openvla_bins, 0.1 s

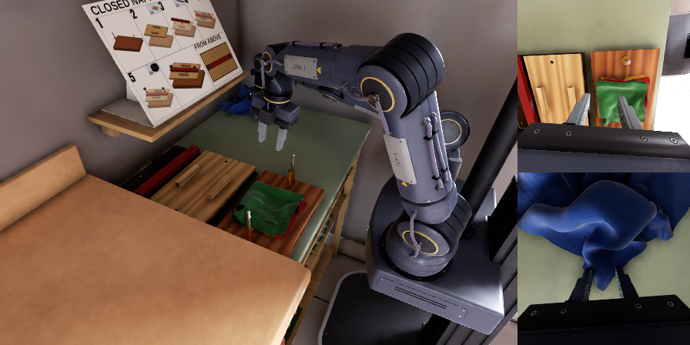R 9 -239 1400, -7 73 67, 87 -29 41, 38. L 32 -82 898, -8 73 68, 81 44 -38, 45. Base. Camera 680, 1 -79 -61

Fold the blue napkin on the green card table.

128 128 128 128 128 128 76 128 128 128 128 128 128 104 128 128 128
